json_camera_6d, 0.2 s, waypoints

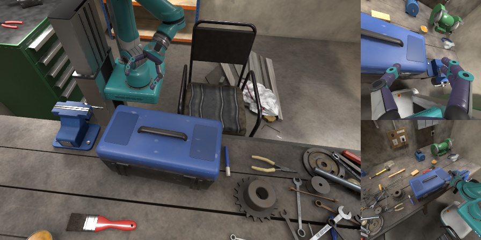R -131 -135 633, -47 88 -1, -83 -45 -32, 76, tips 0 -46 122, 10 45 123, -10 45 123. Camera 728, 3 -59 -81
{"arm": {"position": [-0.131, -0.135, 0.633], "rotation": [0.286, 0.138, -0.948, -0.835, -0.450, -0.317], "gripper": 0.076, "thumb": [0.000, -0.046, 0.122], "index": [0.010, 0.045, 0.123], "middle": [-0.010, 0.045, 0.123]}}

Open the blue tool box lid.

{"arm": {"position": [-0.094, -0.116, 0.650], "rotation": [0.542, 0.167, -0.823, -0.724, -0.404, -0.559], "gripper": 0.077, "thumb": [0.000, -0.046, 0.122], "index": [0.010, 0.045, 0.123], "middle": [-0.010, 0.045, 0.123]}}
